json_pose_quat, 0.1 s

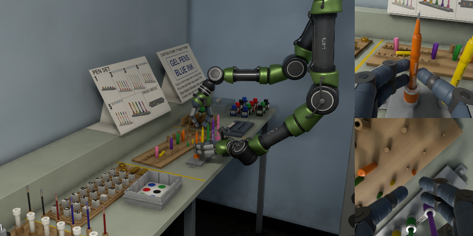R 590 -50 946, 0 0 -100, -69 -72 0, 15, tips 0 -17 146, 12 15 147, -12 16 147. L 508 167 925, 99 0 -17, 0 -100 0, 7, tips 0 12 146, 12 -13 147, -12 -12 147. Base. Camera -114 1621 1545, 42 -86 -30, -90 -44 0
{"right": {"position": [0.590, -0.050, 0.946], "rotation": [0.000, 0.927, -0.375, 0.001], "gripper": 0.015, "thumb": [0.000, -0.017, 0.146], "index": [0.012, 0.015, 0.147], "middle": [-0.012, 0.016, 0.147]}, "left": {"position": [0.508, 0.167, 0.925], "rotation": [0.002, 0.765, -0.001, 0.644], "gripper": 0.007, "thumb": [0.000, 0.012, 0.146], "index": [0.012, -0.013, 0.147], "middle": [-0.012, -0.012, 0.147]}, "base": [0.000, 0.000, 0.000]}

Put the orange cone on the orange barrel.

{"right": {"position": [0.590, -0.050, 0.911], "rotation": [0.000, 0.925, -0.379, 0.000], "thumb": [0.000, -0.016, 0.146]}, "left": {"gripper": 0.000, "thumb": [0.000, 0.009, 0.144], "index": [0.012, -0.011, 0.146], "middle": [-0.012, -0.011, 0.147]}}
